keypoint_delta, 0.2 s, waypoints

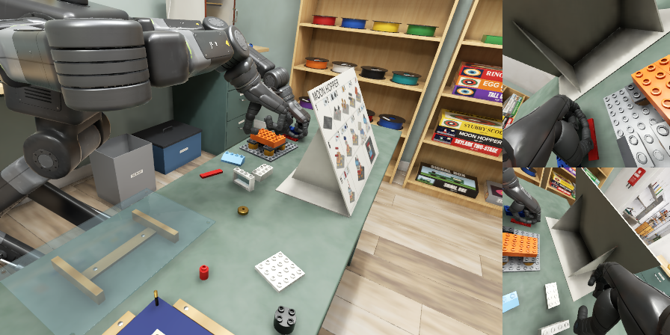R 59 276 658, 1 100 -1, 99 -1 17, 24, tips 17 19 106, 16 74 108, 6 43 74, -10 40 66, -22 39 59. L 190 412 975, 0 100 -1, -88 1 47, 0, tips 17 -39 105, 20 -49 106, 7 -44 67, -10 -42 60, -21 -40 54. Base. Camera 1173, 4 49 87, 100 -8 0

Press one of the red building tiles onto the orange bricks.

R501500500504501501495501499t500500500i500500500m500500499r500500500l501500499 L515505493499500500499500500t501495499i500502500m500500498r499499499l500499498 B500500500
